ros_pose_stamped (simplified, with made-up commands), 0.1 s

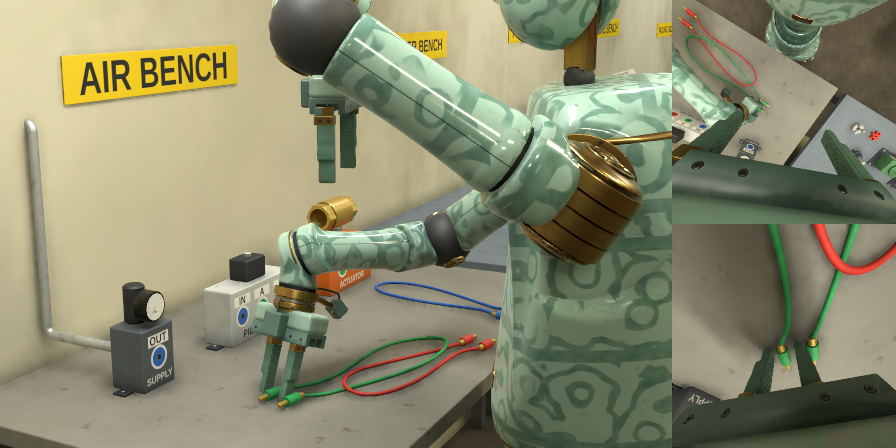R 480 -98 875, 15 29 -94, -89 45 -1, 29. L 360 -4 1230, 0 0 -100, 0 100 0, 110. Base. Camera 70 1239 1434, 22 -95 -22, -97 -23 -1
right_pose: {position: {x: 0.4802, y: -0.0976, z: 0.8747}, orientation: {x: -0.519, y: 0.838, z: 0.084, w: 0.143}}
right_gripper: {position: 0.0293}
left_pose: {position: {x: 0.3601, y: -0.0041, z: 1.2300}, orientation: {x: 0.000, y: -1.000, z: 0.000, w: 0.000}}
left_gripper: {position: 0.1100}
base: {forward: 0.0000, left: 0.0000, turn_left: 0.000}

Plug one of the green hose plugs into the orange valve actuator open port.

right_pose: {position: {x: 0.4805, y: -0.0976, z: 0.8723}, orientation: {x: -0.520, y: 0.838, z: 0.080, w: 0.143}}
right_gripper: {position: 0.0008}
left_pose: {position: {x: 0.3601, y: -0.0042, z: 1.2300}, orientation: {x: 0.000, y: -1.000, z: 0.000, w: 0.000}}
